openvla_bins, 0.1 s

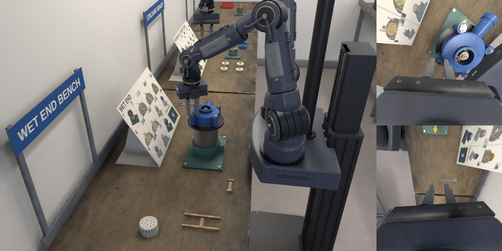R 83 -387 1567, 3 86 52, -100 1 5, 25. L 17 -54 1363, 3 85 52, 96 -17 23, 21. Base. Camera 888, -3 -85 -52

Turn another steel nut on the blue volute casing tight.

128 128 128 128 128 128 58 128 128 128 128 126 127 22 128 128 128
